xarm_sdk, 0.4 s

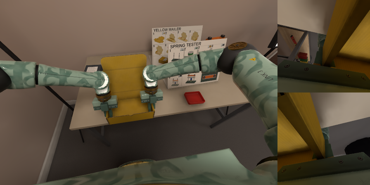R 379 -120 75, -44 -1 -90, 1 -100 1, 9. L 371 110 76, -43 0 -90, 0 -100 0, 9. Base. Head -9 53. Camera 133 -11 585, 60 -9 -80, -15 -99 0
right.set_servo_cartesian([378.8, -119.8, 75.3, 179.5, 26.2, 0.2])
right.set_gripper_position(69)
left.set_servo_cartesian([371.3, 110.2, 75.6, -179.9, 25.8, -0.2])
left.set_gripper_position(69)
base.move(0.0, 0.0, 0.0)
head.move(-8.6, 52.8)

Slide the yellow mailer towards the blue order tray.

right.set_servo_cartesian([378.7, -119.8, 74.8, 178.9, 26.5, 0.4])
right.set_gripper_position(0)
left.set_servo_cartesian([371.2, 109.7, 75.4, -179.7, 25.3, -1.0])
left.set_gripper_position(0)
base.move(-1.0, -22.6, 0.2)
